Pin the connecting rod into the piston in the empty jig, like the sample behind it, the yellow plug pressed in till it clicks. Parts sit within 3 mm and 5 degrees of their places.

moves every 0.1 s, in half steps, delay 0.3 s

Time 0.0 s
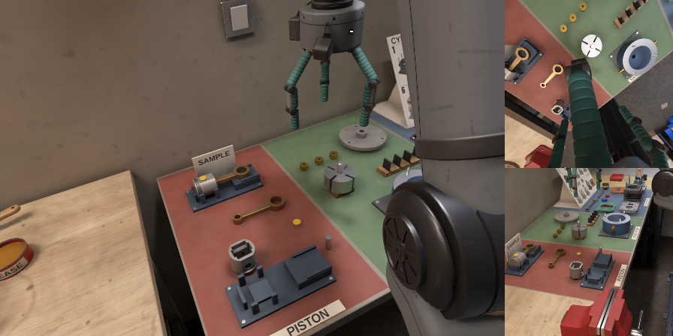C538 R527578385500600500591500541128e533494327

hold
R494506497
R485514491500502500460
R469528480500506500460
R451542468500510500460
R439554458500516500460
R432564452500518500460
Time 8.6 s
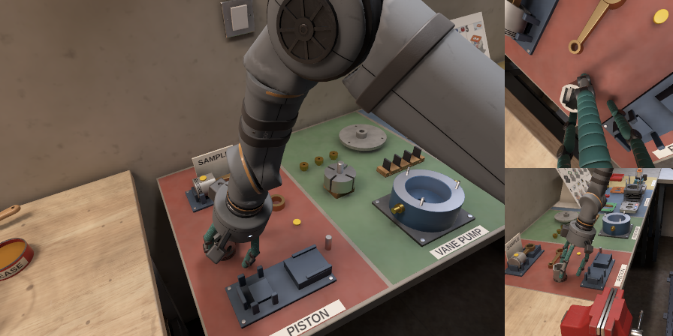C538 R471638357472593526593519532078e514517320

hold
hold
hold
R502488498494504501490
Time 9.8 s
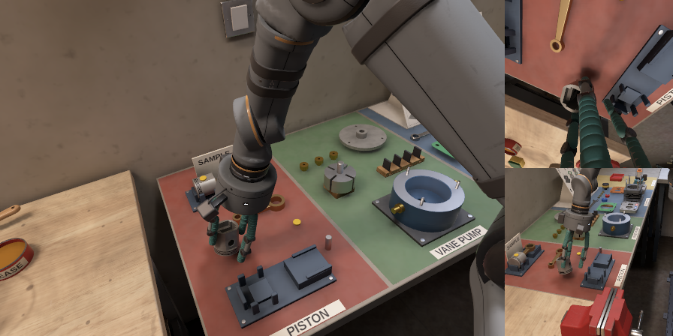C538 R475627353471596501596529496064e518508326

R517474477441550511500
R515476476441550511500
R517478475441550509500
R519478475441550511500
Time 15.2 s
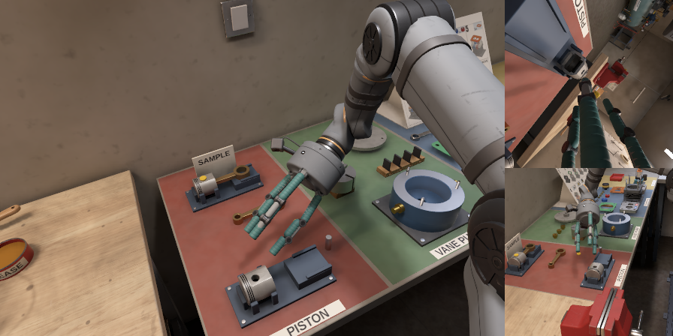C538 R490616347434545440560482422060e546535355

R510520543540436514500
R510520543540436514500
R510520545541438512500
R509520547542438512500
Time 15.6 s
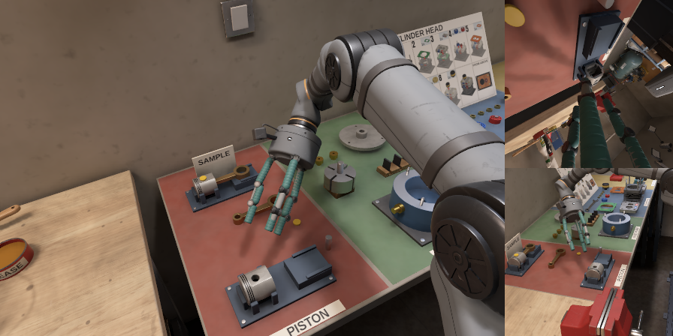C538 R493620357461560430590509458060e534544359

R510520545540436514500
R509518547540436514500
R509518551541436512500
R510518553541438512500e492474476
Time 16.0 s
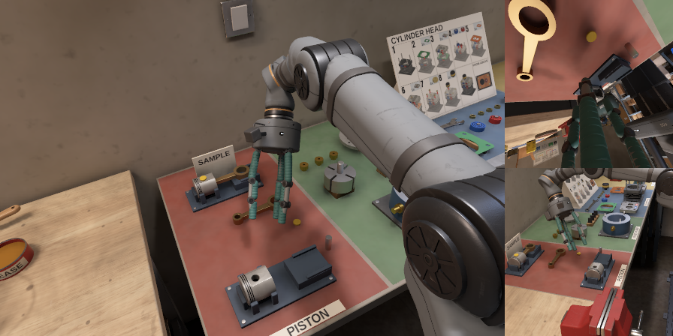C538 R495624367486578439596525509060e523547359

R510518555542438512500e506474469
R510518557542438514500
R507520560540440514500
R507522560537446511500
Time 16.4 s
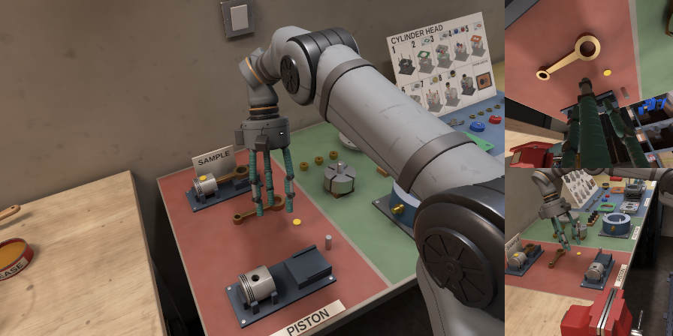C538 R497628379502593463576523560060e518542356

R506526554531454510500
R505522540521468508500
R503516525513482505500
R500510510
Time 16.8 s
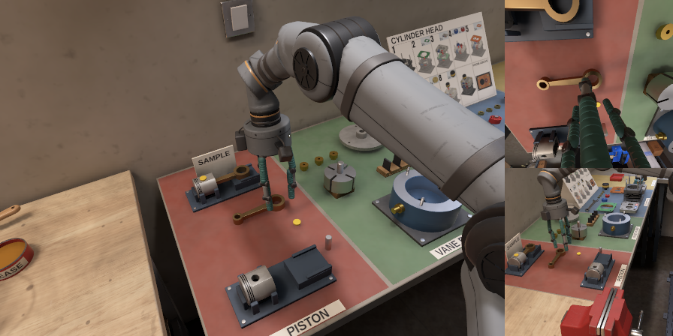C538 R498633391503600492541506591060e522538349

R500504502
R500500500500500500500
hold
hold
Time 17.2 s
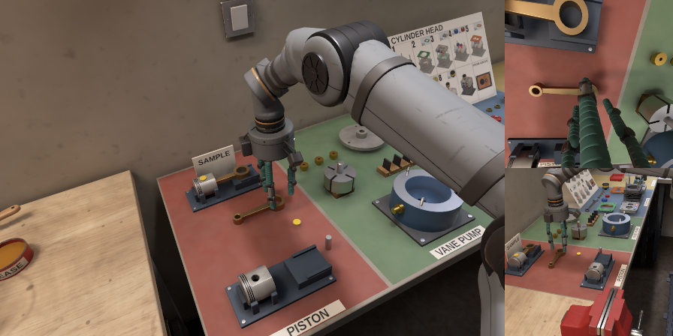C538 R499636396500600501529499596060e524539348

R500506500
R498512502
R496518501
R496520501
R498516502
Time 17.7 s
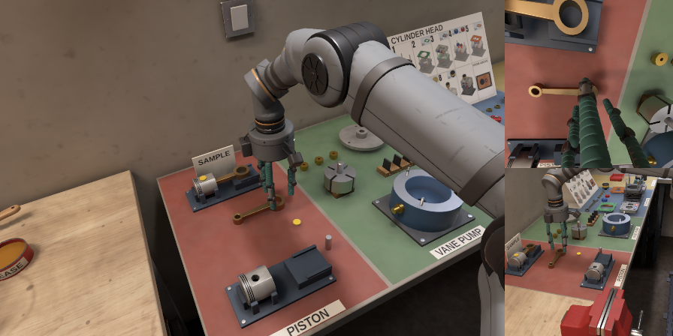C538 R499637396500600501529499596060e524539348

R500510502
hold
hold
R500500500500500500474
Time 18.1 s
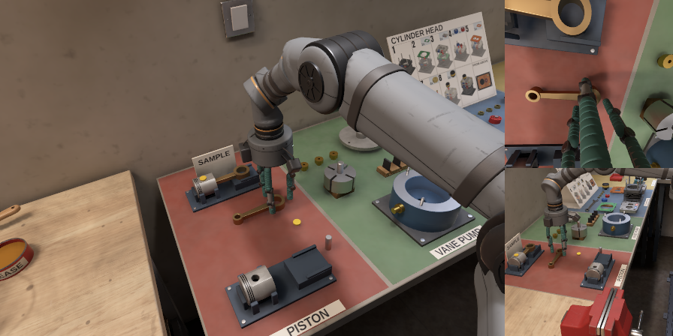C538 R498641396500600500529499596060e523542349

hold
hold
hold
hold
hold
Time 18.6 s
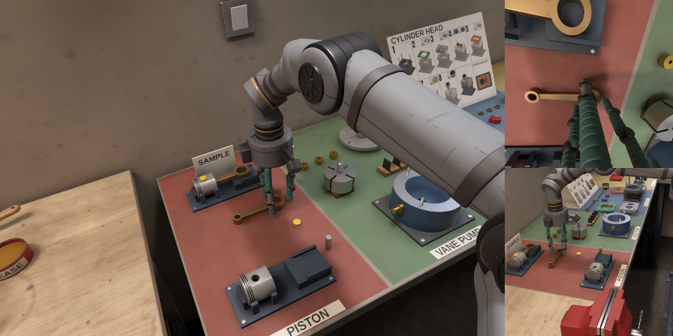C538 R498641396500600500529499596056e523542349

hold
hold
hold
hold
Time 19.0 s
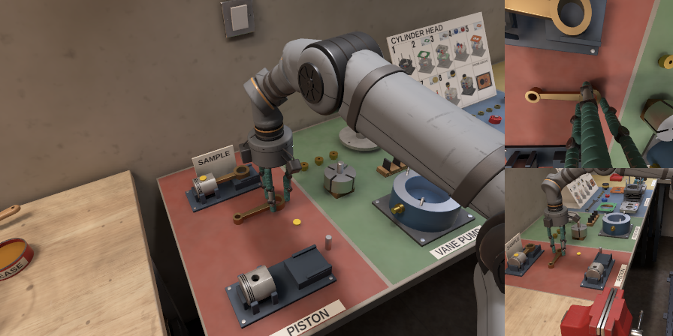C538 R498641396500600500529500596043e523542349

R506492491
R514482480e518482481
R526468458e531464465
R540458438e542446453
R551454422e550440440
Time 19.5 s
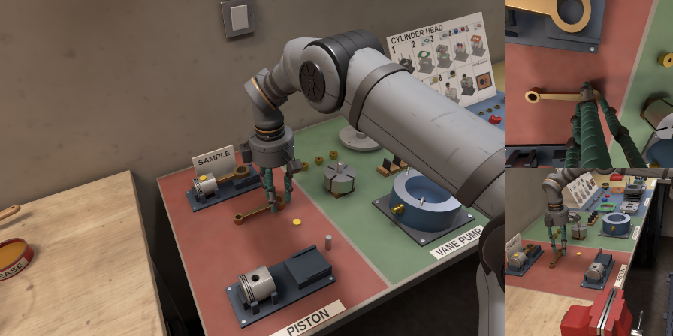C538 R499640395501600501529499596043e524541348

R557458413498502502500e554436433
R558460407
R558462407
R552470408496502499500
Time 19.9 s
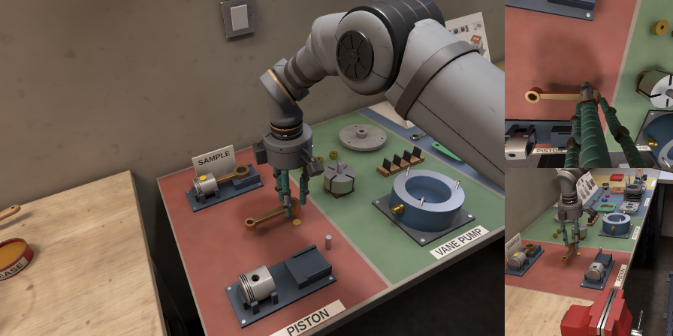C538 R509631381501600502529498596043e532531337

R544482411
R525504421
R508522436
R495530460
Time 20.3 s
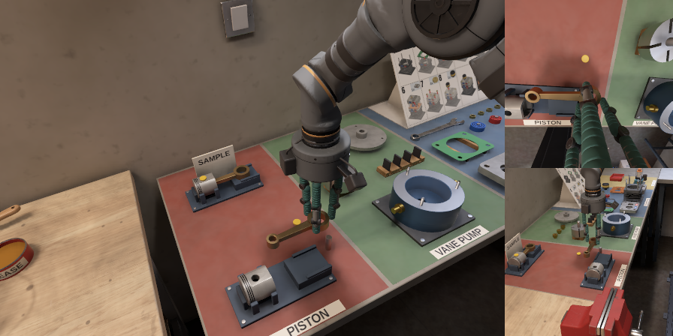C538 R521624361500600502530498595043e543516320

R489526482e486506510
R493514493e492498511
hold
hold
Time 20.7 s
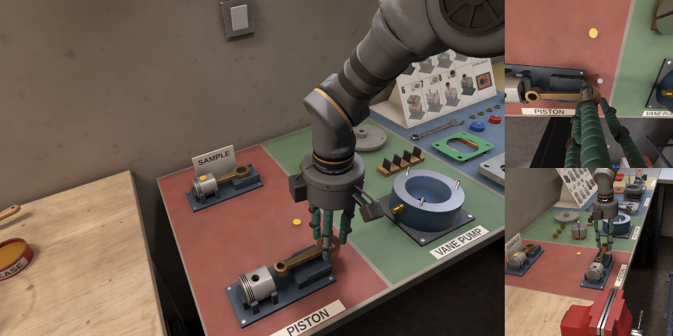C538 R522629349501600501530499595043e544514312

R500496500500500502500
hold
hold
hold
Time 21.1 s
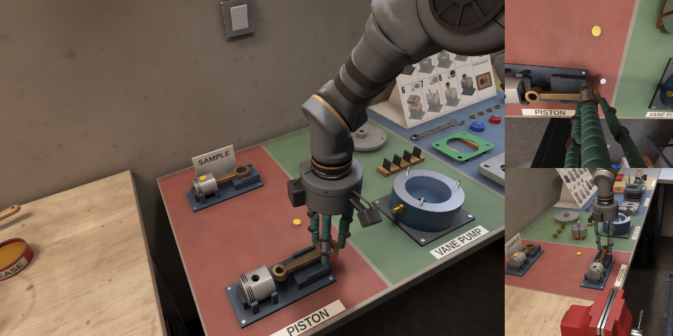C538 R522630349500600501530499595043e543513314

R498500500
R494504499500502500500
R494506499
R492506499
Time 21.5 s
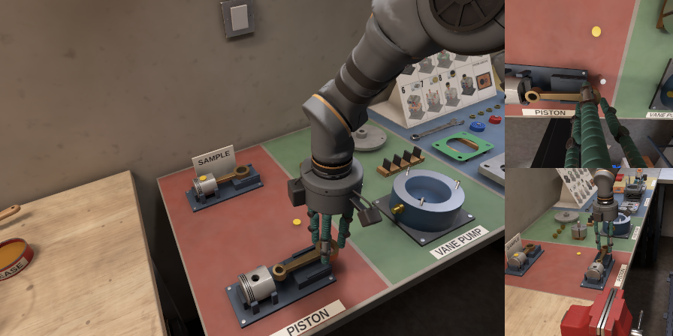C538 R522630349500600500530499595043e543514314

R493504497
R491502496
R491502496
R489500496
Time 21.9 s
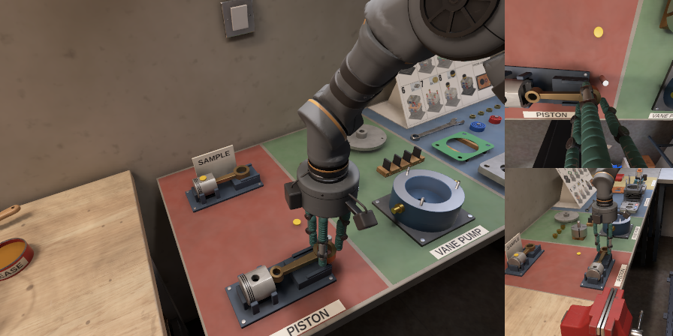C538 R520632349501600501531499595043e542515314

R489500494
R489498494
R491498494
R491498496
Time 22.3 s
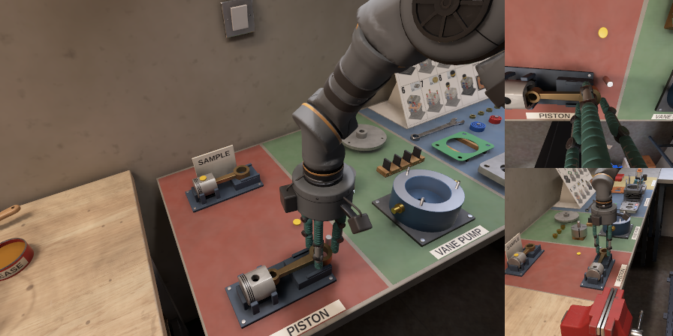C538 R518633348501600501531499595043e540515314

R489498496
R489498496
R489498494
R491498494
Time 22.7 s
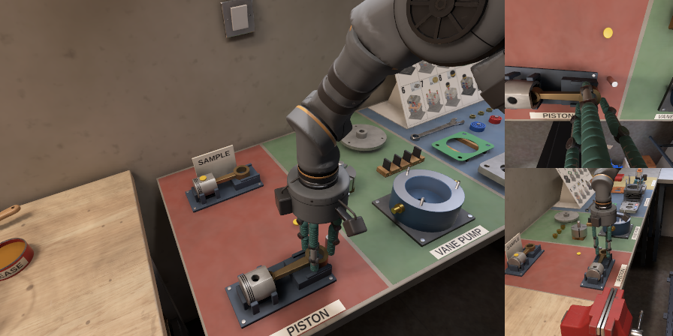C538 R516633347501600501531499595043e539515314

R491498496
R489500496
R489500496
R489498496
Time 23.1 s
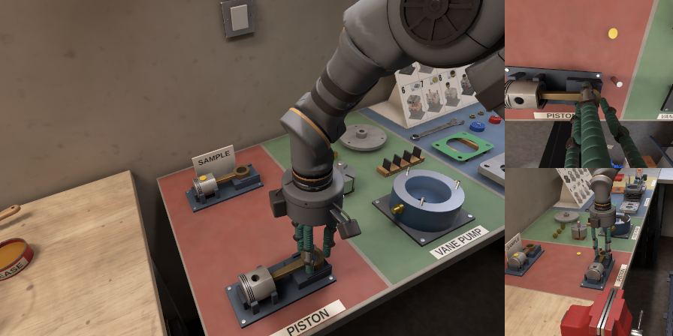C538 R514633346501600501531499595043e537515313

R491498496
R493498497
hold
hold
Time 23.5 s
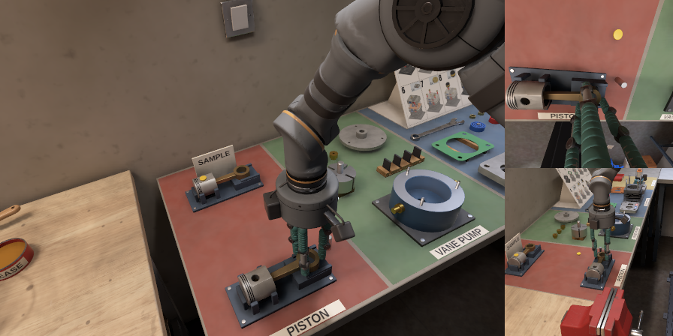C538 R511633345501600501531499595043e536515313

hold
hold
R500500498
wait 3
R500500500500502500513
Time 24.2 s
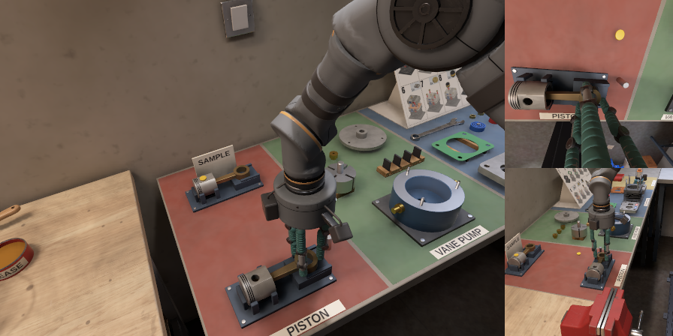C538 R511633344501600501531499595043e535515313

hold
R500500500500500500500
hold
hold
hold
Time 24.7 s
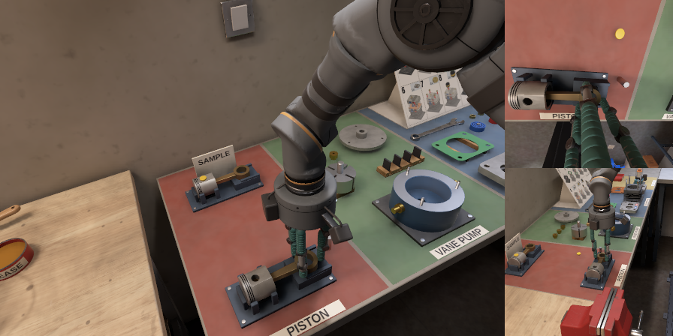C538 R511633344500600500532499595047e535515313

R500498500
R502486502
R507472507500498500474
R524464523500490500500
R541468540500484500500
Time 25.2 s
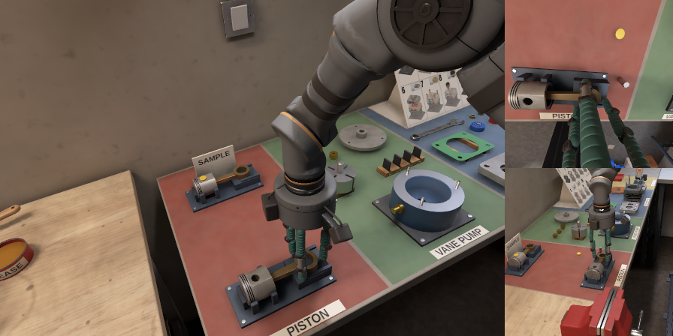C538 R511633344500600500532499595056e536514313

R553494553498478500500
R554518557498476500500
R542528545500482500500
R526524525502488500500
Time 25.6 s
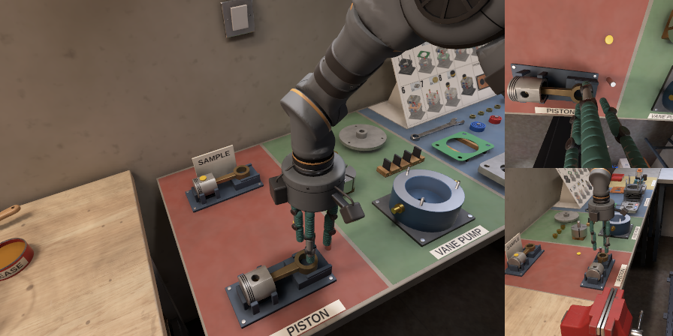C538 R516626349500600501525499597041e540511314

R510512510502494500500e506514503
hold
hold
hold
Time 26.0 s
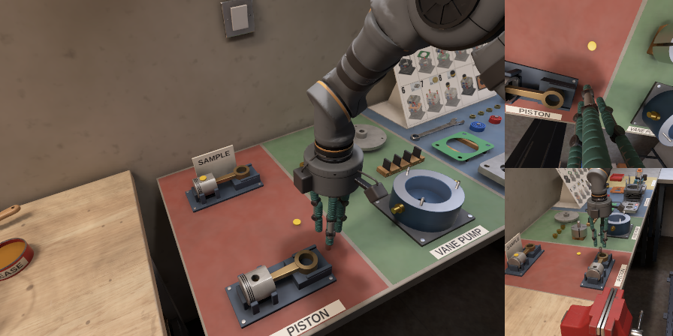C538 R525631359500600500511501599030e544515321

R500504500
R498510500
R498516500
R498518502
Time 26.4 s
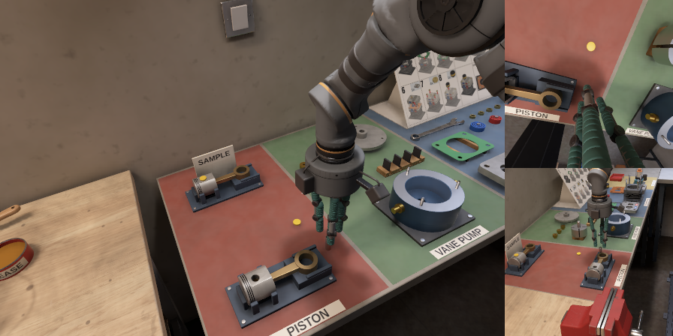C538 R525631359500600500511500599030e545516321

R500516500
R500512500
hold
hold
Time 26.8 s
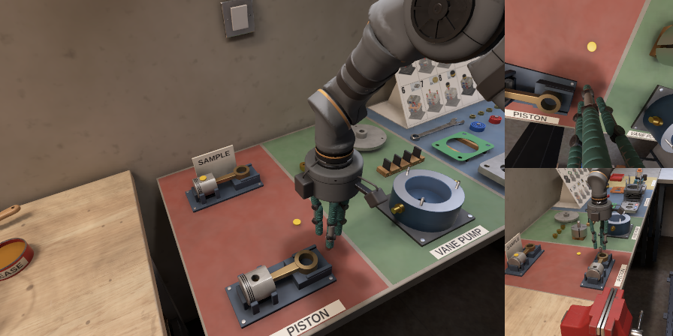C538 R525634359500600500511500599030e544518322

R500500500500500500477
hold
hold
hold
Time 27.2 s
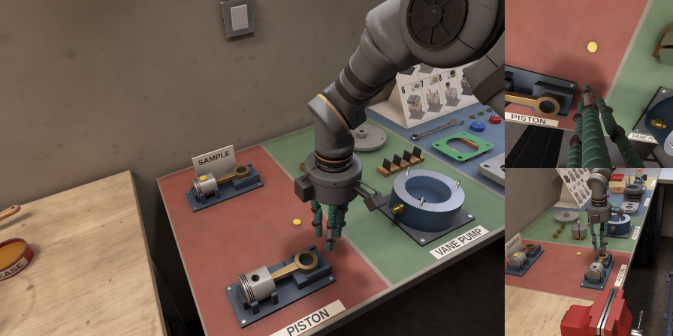C538 R525636359500600500511500599030e544519323

hold
hold
hold
hold
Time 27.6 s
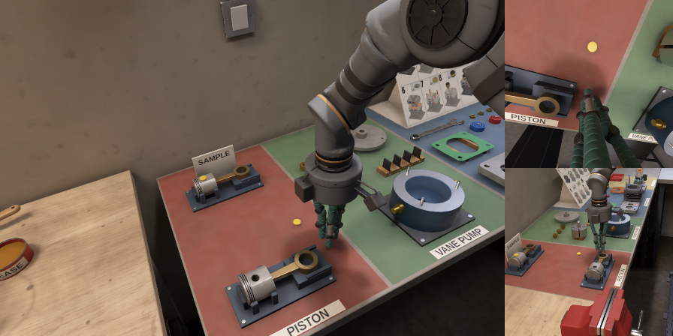C538 R525636359500600500511500599013e544519323

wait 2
R500486500
R498470498
R489450492
R476438485
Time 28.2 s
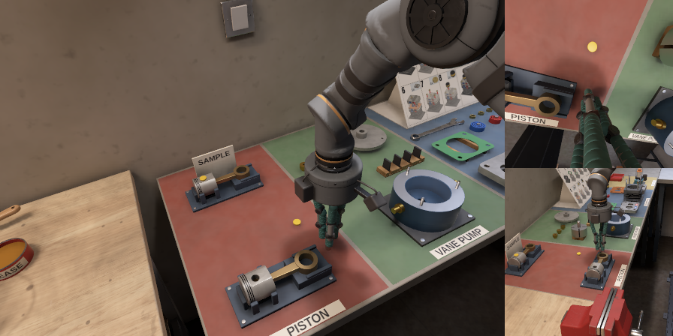C538 R525636359500600500511500599013e544519323

R458436474
R440444460
R424460451
R415478445e457492469
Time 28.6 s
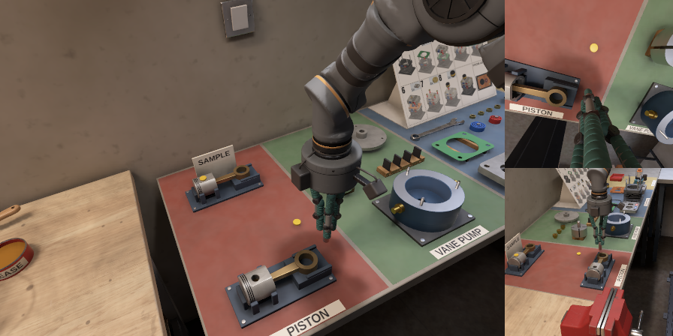C538 R521624357500600501511499599013e543510317

R409490442e453500471
R411494442e452504475
R420500448
R433506457
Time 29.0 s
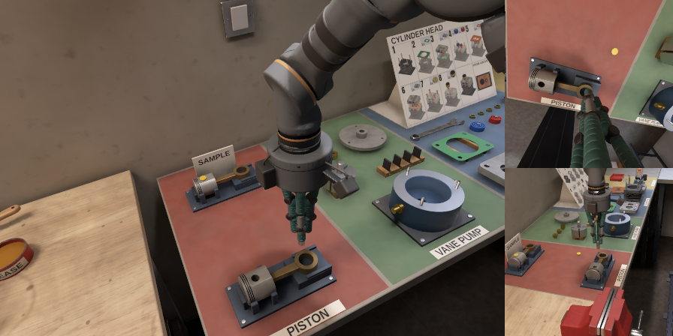C538 R507617347500600500511500599013e537507311

R455510471
R474508485
R489504494
hold
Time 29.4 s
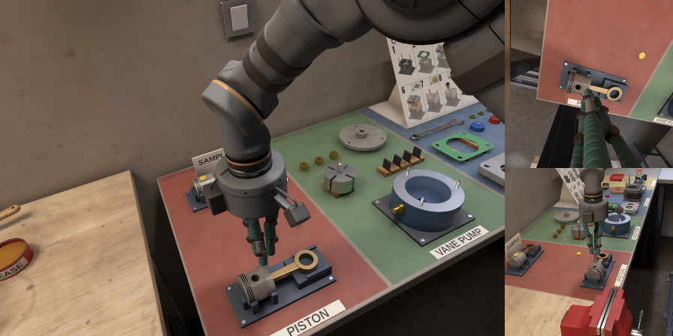C538 R489617335500600500511500599013e526508306

hold
hold
R500502500
R500506500
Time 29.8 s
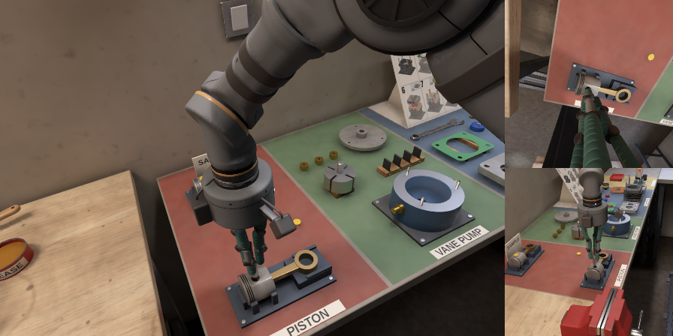C538 R485618333500600500511500599013e524508306

R500508500
R502508500
R502510500
R500510500
R500510500
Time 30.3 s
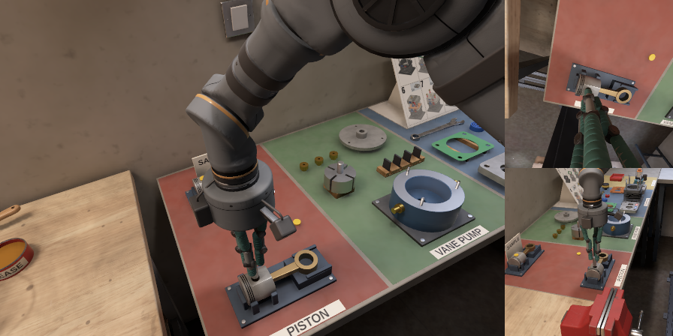C538 R485619333500600500511500599013e524509306

R500512500
R500512500
R500510500
R500510500
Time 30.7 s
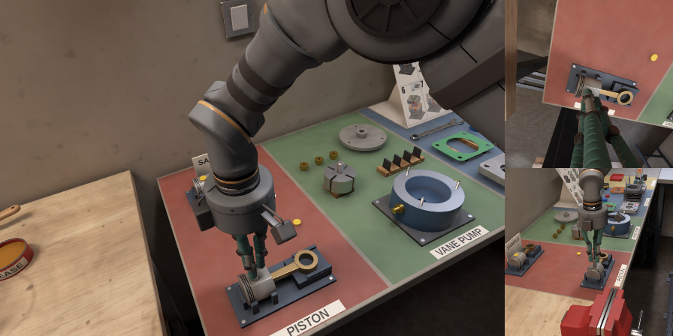C538 R485621333500600500511500599013e523511306

R500510500
R500510500
R500512500
R500510500
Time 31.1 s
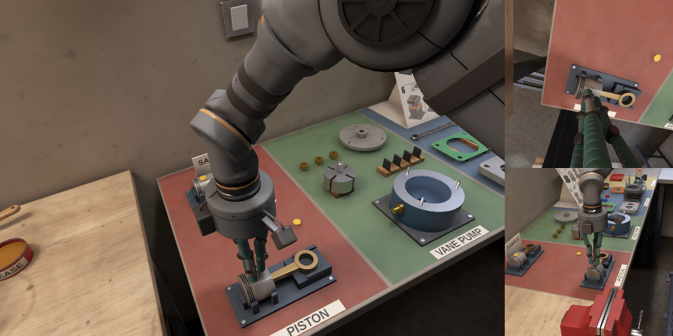C538 R485624333500600500511500599013e522512307

R500508500
R500504500500500500510
R500502500
hold
